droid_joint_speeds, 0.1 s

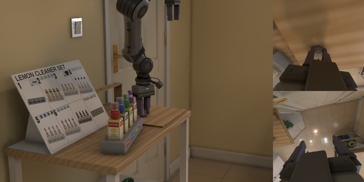R joints -38 111 22 127 -66 3 138, 348 -394 410, 0 0 -100, 0 -100 0, 94. L joints 35 40 -97 88 -39 -38 99, 261 212 29, 0 0 -100, -40 -92 0, 29. Torso joints 761. Base. Camera -477 1834 505, 42 -88 -21, -90 -43 -1

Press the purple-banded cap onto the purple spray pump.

[0.00, 0.00, 0.00, 0.00, 0.00, 0.00, 0.00, 0.00, 0.00, 0.00, 0.00, 0.00, 0.00, 0.00, 0.00, 0.80, 0.000, 0.000, 0.000, 0.00]
